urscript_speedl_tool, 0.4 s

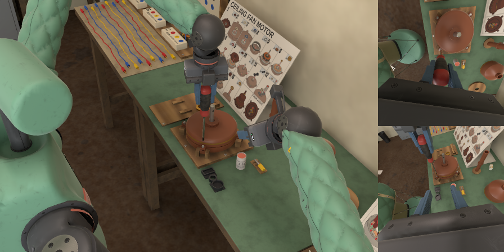R 152 718 825, -34 64 69, 90 0 44, 46. L 41 734 982, -1 100 3, 99 1 16, 29. Camera 963, 0 65 76, 100 1 0

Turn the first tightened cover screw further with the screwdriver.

speedl(in_tool([0.000, 0.000, 0.000, 0.00, 0.00, 0.00]), a=5) # right
rq_move(147) # right
speedl(in_tool([-0.005, -0.001, 0.009, 0.00, 0.00, 0.00]), a=5) # left
rq_move(255) # left
